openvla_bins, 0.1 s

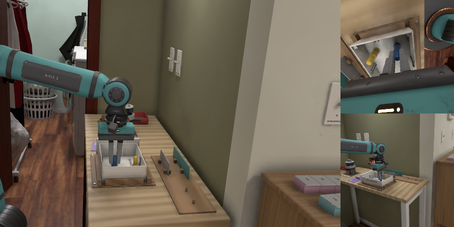R -180 149 1121, -9 96 25, -97 -2 -25, 12. Camera 500, 9 -96 -25

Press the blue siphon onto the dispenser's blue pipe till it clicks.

128 131 129 128 128 128 1
